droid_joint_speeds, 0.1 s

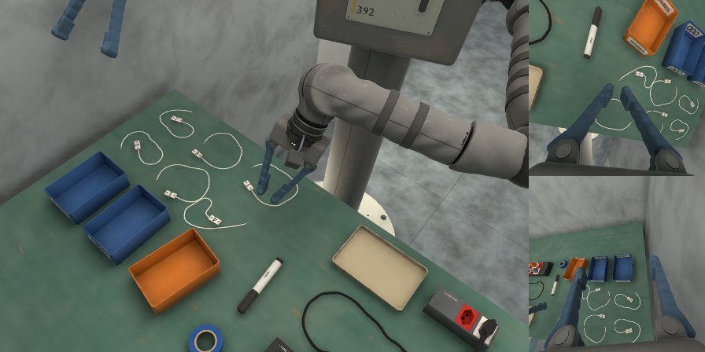R joints 115 -4 92 138 -17 -129 109, 386 -536 323, 79 -11 -60, -22 -97 -10, 124. L joints 74 9 -86 108 -155 98 59, 460 -132 117, 31 -28 -91, -17 -96 24, 15. Camera 915 12 810, -56 -19 -80, -33 94 1

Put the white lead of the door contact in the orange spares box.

[0.00, 0.00, 0.00, 0.00, 0.00, 0.00, 0.00, 0.00, 0.20, -0.29, -0.29, -0.44, 0.41, -0.29, 0.46, 0.88]
